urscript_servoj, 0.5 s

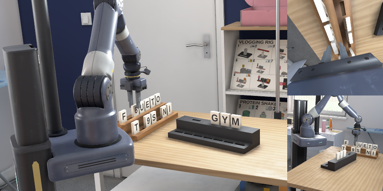R joints -55 46 84 0 51 18, 333 393 915, -1 -1 -100, 60 -80 0, 26. Torso joints 544. Base. Camera -296 -1511 1472, 32 91 -25, 93 -35 -7
servoj([-0.9608, 0.7943, 1.4646, 0.0022, 0.8919, 0.3102])
rq_move(194)
set_torso([0.544])
set_base([0.000, 0.000, 0.0000])

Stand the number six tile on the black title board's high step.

servoj([-0.9647, 0.8147, 1.4738, -0.0052, 0.8566, 0.3189])
rq_move(254)
set_base([0.000, 0.000, 0.0001])
